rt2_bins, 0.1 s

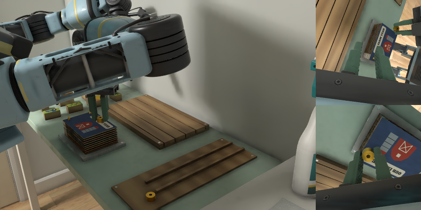R 387 -57 887, 0 0 -100, -68 73 0, 20. L 550 80 993, -31 -55 -77, -87 -16 47, 24. Base. Camera 40 -853 1278, 52 76 -39, 81 -58 -5

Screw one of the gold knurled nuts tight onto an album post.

0 132 144 128 128 129 140 218 128 128 128 128 128 128 200 128 128 128
